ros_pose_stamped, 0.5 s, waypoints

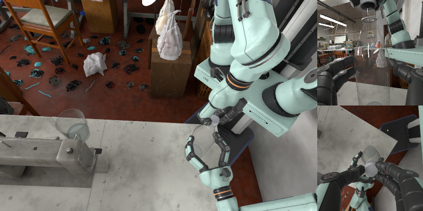R 493 27 347, 0 0 -100, -94 34 0, 22, tips 0 -23 176, 15 22 177, -15 22 177. L 498 33 199, -50 -86 5, -86 50 0, 81, tips 0 56 176, 15 -47 178, -15 -47 178. Camera 850 96 850, -42 -37 -83, -72 69 6
right_pose: {position: {x: 0.4927, y: 0.0271, z: 0.3474}, orientation: {x: -0.574, y: 0.819, z: 0.001, w: 0.003}}
right_gripper: {position: 0.0222}
right_thumb: {thumb_x: 0.0000, thumb_y: -0.0229, thumb_z: 0.1756}
right_index: {index_x: 0.0152, index_y: 0.0220, index_z: 0.1769}
right_middle: {middle_x: -0.0152, middle_y: 0.0216, middle_z: 0.1770}
left_pose: {position: {x: 0.4983, y: 0.0328, z: 0.1992}, orientation: {x: 0.343, y: -0.597, z: 0.362, w: 0.628}}
left_gripper: {position: 0.0806}
left_thumb: {thumb_x: 0.0000, thumb_y: 0.0564, thumb_z: 0.1762}
left_index: {index_x: 0.0152, index_y: -0.0467, index_z: 0.1776}
left_middle: {middle_x: -0.0152, middle_y: -0.0467, middle_z: 0.1778}

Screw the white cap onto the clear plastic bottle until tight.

right_pose: {position: {x: 0.4919, y: 0.0264, z: 0.3304}, orientation: {x: -0.574, y: 0.819, z: 0.000, w: 0.003}}
right_gripper: {position: 0.0069}
right_thumb: {thumb_x: 0.0000, thumb_y: -0.0041, thumb_z: 0.1687}
right_index: {index_x: 0.0152, index_y: 0.0070, index_z: 0.1715}
right_middle: {middle_x: -0.0152, middle_y: 0.0077, middle_z: 0.1731}
left_pose: {position: {x: 0.4987, y: 0.0332, z: 0.1992}, orientation: {x: 0.343, y: -0.597, z: 0.362, w: 0.628}}
left_gripper: {position: 0.0657}
left_thumb: {thumb_x: 0.0000, thumb_y: 0.0494, thumb_z: 0.1757}
left_index: {index_x: 0.0152, index_y: -0.0414, index_z: 0.1771}
left_middle: {middle_x: -0.0152, middle_y: -0.0386, middle_z: 0.1770}
